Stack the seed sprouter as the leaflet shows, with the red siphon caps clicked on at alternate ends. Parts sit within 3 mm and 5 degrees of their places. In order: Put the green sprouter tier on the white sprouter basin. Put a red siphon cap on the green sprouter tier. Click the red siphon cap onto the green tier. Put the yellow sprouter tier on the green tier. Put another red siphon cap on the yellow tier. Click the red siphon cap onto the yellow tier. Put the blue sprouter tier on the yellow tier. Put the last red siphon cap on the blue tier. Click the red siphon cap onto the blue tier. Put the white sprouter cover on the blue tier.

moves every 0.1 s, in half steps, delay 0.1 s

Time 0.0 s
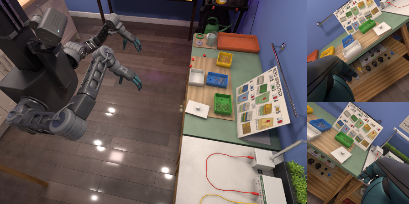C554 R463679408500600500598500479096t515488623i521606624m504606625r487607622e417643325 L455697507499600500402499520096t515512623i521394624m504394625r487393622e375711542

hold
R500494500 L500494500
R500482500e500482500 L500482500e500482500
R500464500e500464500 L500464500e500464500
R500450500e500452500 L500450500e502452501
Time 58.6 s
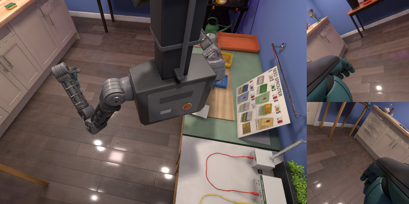C554 R536715549500600500403500478096t514487622i516612618m504585615r487561608e591684478 L367714451507600504531502405096t515524617i521384617m504382619r487382615e410722370

Rt501490492i503507495
Rt501494495m500504498r502510494
R504500500t501501501i502496504m500495505r501497503
R527504497500504500500t500511508i501489509m500489509r500490508
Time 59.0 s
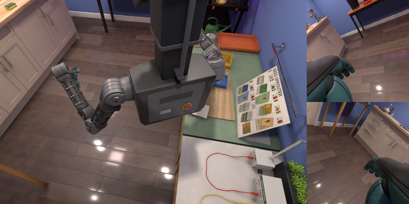C554 R536715549500600500403500478096t515465608i520629608m504630608r487629606e591684478 L367714451507600504531502405096t515524617i521384617m504382619r487382615e410722370

R554508493500508500500t500505505i500499501m500500499r500495504
R584512489500512500500t500501501i500496503m500496503r500497503
R599512487500514500500t500500501i500496503m500496504r500497502
R608512487500516500500i500495504m500496504
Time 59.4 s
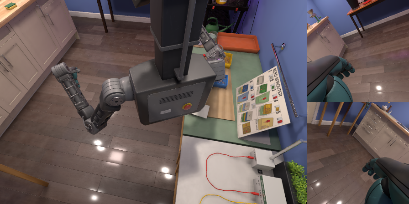C554 R545717548500600500402500482096t515471613i521624612m504625612r487623611e598686475 L367714451507600504531502405096t515524617i521384617m504382619r487382615e410722370

R608512487500516500500t500503502i500497502m500496503
R608512487500516500500t500503502
R608512487500516500500t500504502
R608510487500516500500t500501500i500498501m500499500
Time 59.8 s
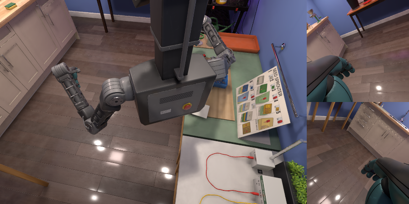C554 R567719545500600500400500494096t515473615i521618616m504619618r487619614e613687466 L367714451507600504531502405096t515524617i521384617m504382619r487382615e410722370

R608512487500516500500t500501499m500499500
R608512487500516500500t500501500i500500501m500501500
R608512487498516499500i500501500m500501500e548478463
R608512487498516499500
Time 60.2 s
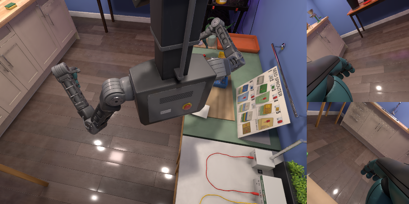C554 R589721542500600501400500505096t515476615i521617617m504618618r487619614e624686458 L367714451507600504531502405096t515524617i521384617m504382619r487382615e410722370

R608512487500516500500
R606514486500516500500
R606514486500516500500
R605514488500516500500
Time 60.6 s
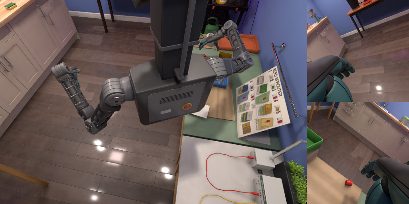C554 R611724539500600500401500516096t515476616i521618617m504619618r487619614e632682451 L367714451507600504531502405096t515524617i521384617m504382619r487382615e410722370

R607516489500516500500
R606520486500516500500
R603522488501516498500
R584526489499514497500
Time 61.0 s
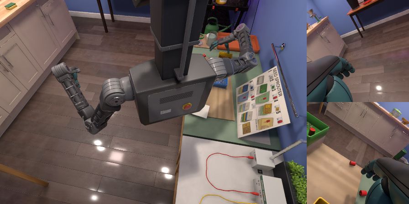C554 R632727537499600500404499527096t515476616i521618617m504619618r487619614e635679448 L367714451507600504531502405096t515524617i521384617m504382619r487382615e410722370

R561528493498510499500
R532520495
R513508498501502498500
hold
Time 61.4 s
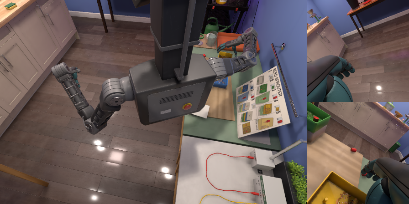C554 R646732535499600500406499534096t515476616i521618617m504619618r487619614e634678450 L367714451507600504531502405096t515524617i521384617m504382619r487382615e410722370

hold
R499526502
R499552502
R496566500
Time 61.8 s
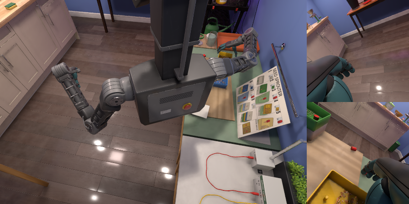C554 R646733535500600501406500535096t515476616i521618617m504619618r487619614e634679450 L367714451507600504531502405096t515524617i521384617m504382619r487382615e410722370

R497556501
R499534502
hold
hold
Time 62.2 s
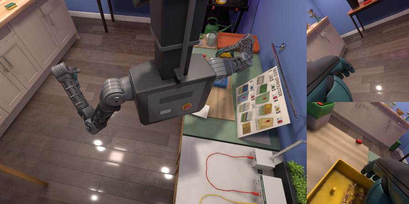C554 R646744535500600500406499535096t515476616i521618617m504619618r487619614e630682453 L367714451507600504531502405096t515524617i521384617m504382619r487382615e410722370

Rt500502502i500493504m500494504r500496503
Rt500505503
Ri500494504m500494504r500496503
Rt500503502i500495503m500494503r500496503
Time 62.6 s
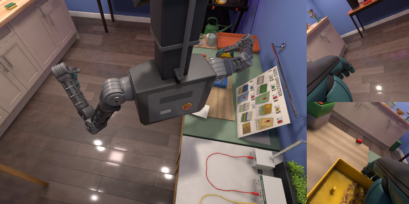C554 R646744535500600500406500535096t515479618i521612621m504614622r487615616e630683453 L367714451507600504531502405096t515524617i521384617m504382619r487382615e410722370

Ri500499501m500494503r500496503
Rt500501501i500499500m500494503r500495503
Rt500497498m500495501r500494503
R501502498m500495501r500494502
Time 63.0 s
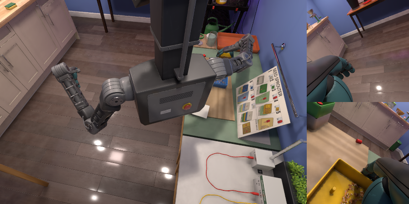C554 R646744535500600500406500535096t515481620i521612621m504607625r488610620e630683453 L367714451507600504531502405096t515524617i521384617m504382619r487382615e410722370

Rt500506502i500495502m500498500r500494501
Rt500516506i500491504m500497501
Rt500524506i500486504m500494501
Rt500523505i499486504m500492501r500495501
